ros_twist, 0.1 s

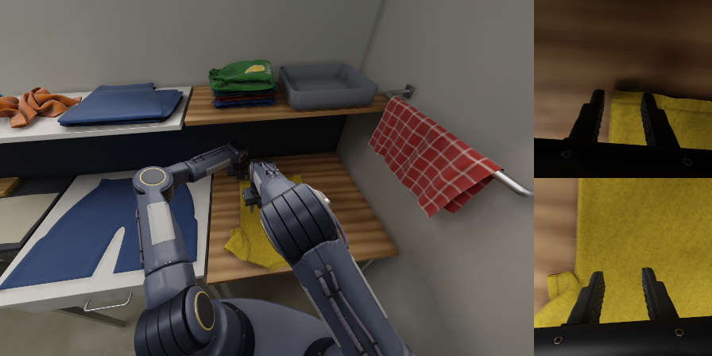R 468 167 843, 5 12 -99, 54 -84 -8, 37. L 650 304 791, 25 10 -96, 37 -93 0, 36. Base. Head 14 46. Camera 52 22 1468, 67 17 -72, 25 -97 0

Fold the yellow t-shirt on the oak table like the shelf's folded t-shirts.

right_twist: {linear: {x: -0.254, y: 0.131, z: -0.028}, angular: {x: -0.18, y: 0.04, z: -0.35}}
right_gripper: {position: 0.037}
left_twist: {linear: {x: 0.000, y: 0.000, z: 0.000}, angular: {x: 0.00, y: 0.00, z: 0.00}}
left_gripper: {position: 0.036}
cmd_vel: {linear: {x: 0.000, y: 0.000}, angular: {z: 0.00}}
head: {pan: 0.00, tilt: 0.00}
